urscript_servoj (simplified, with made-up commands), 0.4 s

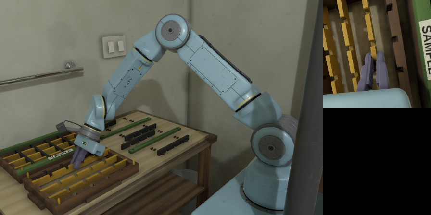R joints -7 46 24 100 34 32 67, 547 325 50, 0 61 -79, 100 1 1, 7. Torso joints 520. Base. Camera -173 700 500, 64 -69 -33, -73 -68 -1
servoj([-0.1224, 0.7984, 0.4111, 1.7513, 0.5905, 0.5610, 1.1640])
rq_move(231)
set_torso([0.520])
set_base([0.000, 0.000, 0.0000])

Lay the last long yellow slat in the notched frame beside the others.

servoj([-0.1193, 0.8142, 0.4157, 1.7514, 0.5986, 0.5469, 1.1542])
rq_move(255)
